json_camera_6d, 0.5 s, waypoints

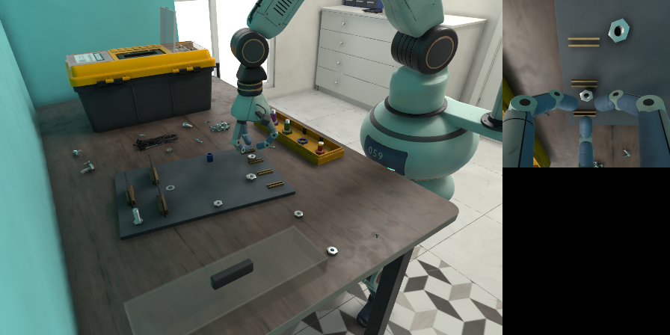R 0 -51 855, 2 85 53, -99 -6 13, 26, tips 0 -21 133, 18 11 132, -18 10 133. Base. Camera 453, -1 -85 -53
{"arm": {"position": [0.000, -0.051, 0.855], "rotation": [-0.137, 0.530, -0.837, -0.990, -0.057, 0.125], "gripper": 0.026, "thumb": [0.000, -0.021, 0.133], "index": [0.018, 0.011, 0.132], "middle": [-0.018, 0.010, 0.133]}, "base": [0.000, 0.000, 0.000]}

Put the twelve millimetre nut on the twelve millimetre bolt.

{"arm": {"position": [0.001, -0.028, 0.869], "rotation": [-0.145, 0.534, -0.833, -0.989, -0.068, 0.129], "gripper": 0.026, "thumb": [0.000, -0.020, 0.132], "index": [0.018, 0.010, 0.132], "middle": [-0.018, 0.010, 0.133]}, "base": [0.000, 0.000, 0.000]}
